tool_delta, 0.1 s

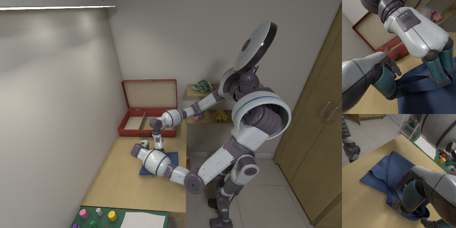R -143 1010 947, -1 97 23, 3 23 -97, 41, tips 22 27 153, 30 89 155, 6 89 154. L -261 1005 947, 0 97 25, 4 25 -97, 41, tips 21 -27 153, 30 -89 154, 6 -89 154. Base. Camera 1056, -3 56 83, 100 6 0

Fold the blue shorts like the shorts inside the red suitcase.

R501496499509500500499t500499500i500501500m500501500 L500497499510500500500t500500500i500499500m500499500 B500500500
